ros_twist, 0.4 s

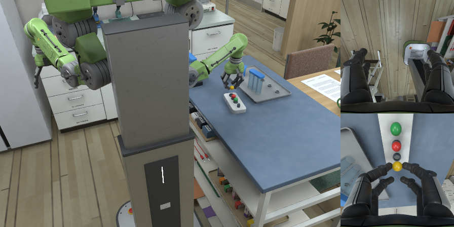R 188 -493 80, 17 -3 -98, 16 99 0, 19, tips 18 -17 146, 18 18 147, -18 14 146, -18 -15 146. L 390 358 187, 0 0 -100, 0 -100 0, 126, tips 18 74 147, 18 -74 147, -18 -74 147, -18 74 147. Base. Camera -940 191 841, 77 -24 -59, -32 -95 -4

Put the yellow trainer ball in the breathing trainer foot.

right_twist: {linear: {x: -0.001, y: -0.001, z: -0.026}, angular: {x: 0.00, y: 0.00, z: 0.00}}
right_gripper: {position: 0.004}
right_thumb: {thumb_x: 0.000, thumb_y: 0.000, thumb_z: 0.000}
right_index: {index_x: 0.000, index_y: 0.000, index_z: 0.000}
right_middle: {middle_x: 0.000, middle_y: 0.000, middle_z: 0.000}
right_ring: {ring_x: 0.000, ring_y: 0.000, ring_z: 0.000}
left_twist: {linear: {x: 0.000, y: 0.000, z: 0.000}, angular: {x: 0.00, y: 0.00, z: 0.00}}
left_gripper: {position: 0.126}
left_thumb: {thumb_x: 0.000, thumb_y: 0.000, thumb_z: 0.000}
left_index: {index_x: 0.000, index_y: 0.000, index_z: 0.000}
left_middle: {middle_x: 0.000, middle_y: 0.000, middle_z: 0.000}
left_ring: {ring_x: 0.000, ring_y: 0.000, ring_z: 0.000}
cmd_vel: {linear: {x: 0.000, y: 0.000}, angular: {z: 0.000}}
